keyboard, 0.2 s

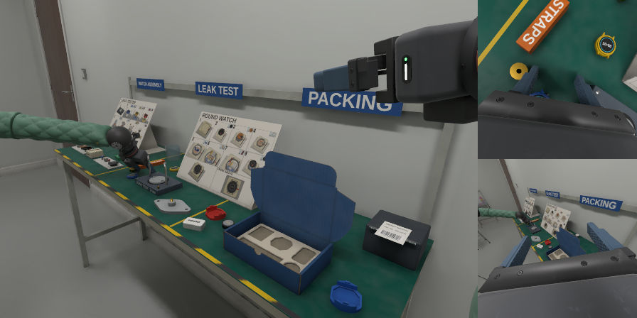R 147 1 308, -19 11 98, 97 -15 21, 110. L -405 419 1110, 21 82 53, 93 0 -37, 71. Base. Camera 438, 0 31 95, 100 -1 0

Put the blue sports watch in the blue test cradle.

L> r6
